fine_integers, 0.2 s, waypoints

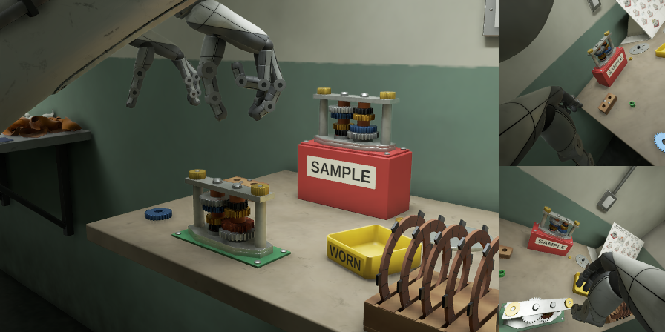R 518 137 208, 0 -1 -100, 98 -18 0, 32, tips 14 25 133, 25 72 135, 6 73 134, -11 43 70. L 501 480 189, 0 0 -100, -100 0 0, 104, tips 9 10 133, 25 -112 135, 6 -113 135, -11 -113 131. Camera 236 -559 303, 38 90 -23, 92 -39 -1
51814,13667,20849,24155,20063,-101,3153,1448,2517,13318,2513,7246,13459,639,7334,13435,-1073,4338,7034,50079,48007,18942,22196,-22192,-18,10370,877,990,13310,2490,-11247,13484,646,-11256,13531,-1139,-11325,13129

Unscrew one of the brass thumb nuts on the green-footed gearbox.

51095,15671,19760,24532,19663,-1,2803,1448,3217,13318,2513,7146,13459,639,7134,13435,-1074,4338,7216,50077,48003,18946,22198,-22203,-5,10370,877,990,13309,2490,-11247,13484,646,-11256,13531,-1139,-11325,13128
